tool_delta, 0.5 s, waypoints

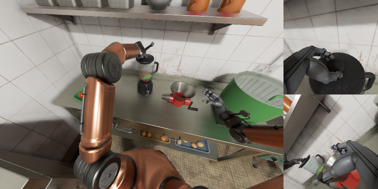R 348 397 338, -83 -15 53, 53 9 85, 81, tips 13 -10 103, 18 89 104, 3 90 105, -11 90 102. L 24 363 710, 49 76 43, 56 11 -82, 41, tips 14 -16 104, 20 -67 106, 5 -72 105, -8 -36 47. Camera 1651, 0 75 66, 100 0 0

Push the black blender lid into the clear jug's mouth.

R500500500 L507501509500500501486t501473492i499512498m500516496r500500500
